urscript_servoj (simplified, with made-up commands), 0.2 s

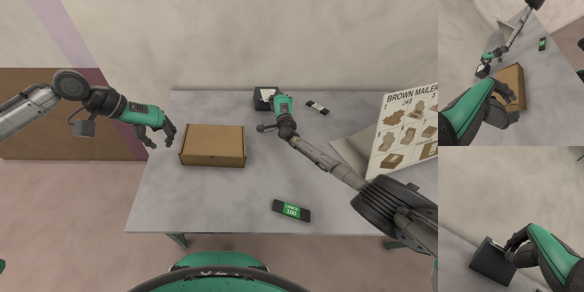R joints 47 27 -54 53 -89 -30 142, 746 -242 864, 85 0 -53, 53 -1 85, 0, tips 16 42 124, 24 55 126, 6 55 125, -10 40 64, -22 39 58. L joints 45 65 -40 120 91 -69 -27, 419 168 962, 0 0 -100, -34 94 0, 24, tips 15 -28 124, 24 -66 126, 6 -66 125, -10 -40 66, -21 -39 59. Torso joints 272. Base. Head 0 46. Camera 122 0 1320, 62 0 -78, 0 -100 0
right: servoj([0.8128, 0.4733, -0.9467, 0.9296, -1.5503, -0.5301, 2.4861])
right: rq_move(255)
right: set_thumb([0.016, 0.042, 0.124])
right: set_index([0.024, 0.055, 0.126])
right: set_middle([0.006, 0.055, 0.125])
right: set_ring([-0.010, 0.040, 0.064])
right: set_little([-0.022, 0.039, 0.058])
left: servoj([0.7885, 1.1265, -0.6914, 2.0876, 1.5862, -1.1958, -0.4759])
left: rq_move(192)
left: set_thumb([0.015, -0.028, 0.124])
left: set_index([0.024, -0.066, 0.126])
left: set_middle([0.006, -0.066, 0.125])
left: set_ring([-0.010, -0.040, 0.066])
left: set_little([-0.021, -0.039, 0.059])
set_torso([0.272])
set_base([0.000, 0.000, 0.0000])
set_head([0.0001, 0.8003])

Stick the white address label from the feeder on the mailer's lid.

right: servoj([0.7634, 0.5174, -0.9008, 1.0464, -1.4724, -0.5172, 2.3736])
right: set_thumb([0.017, 0.056, 0.118])
right: set_index([0.021, 0.044, 0.122])
right: set_middle([0.005, 0.047, 0.122])
right: set_ring([-0.010, 0.040, 0.062])
right: set_little([-0.021, 0.039, 0.057])
left: servoj([0.7882, 1.1275, -0.6910, 2.0893, 1.5861, -1.1954, -0.4749])
left: set_middle([0.006, -0.067, 0.125])
set_base([0.000, 0.000, -0.0001])
